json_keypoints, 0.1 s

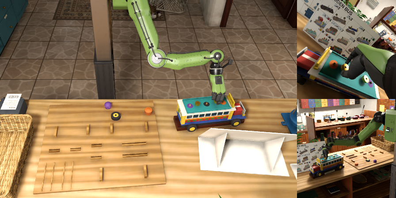R 472 -526 170, 0 -1 -100, 2 -100 1, 14, tips 16 28 124, 15 68 125, 6 44 70, -10 42 62. Base. Camera 0 -1477 1172, 9 69 -72, 100 -8 4
{"arm": {"points": [472.2, -524.2, 289.9, 472.0, -508.8, 169.7, 472.7, -542.5, 170.1], "thumb": [15.8, 27.6, 124.4], "index": [15.2, 68.3, 124.9], "middle": [6.4, 44.3, 69.5], "ring": [-9.9, 42.1, 61.9]}, "base": [0.0, 0.0, 0.000]}

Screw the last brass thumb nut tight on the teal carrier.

{"arm": {"points": [472.0, -524.4, 289.7, 471.7, -509.1, 169.5, 472.4, -542.5, 169.9], "thumb": [4.8, 28.6, 124.4], "index": [25.2, 67.3, 124.9], "middle": [6.3, 44.2, 69.6], "ring": [-9.9, 42.1, 62.0]}, "base": [0.1, 0.0, -0.001]}
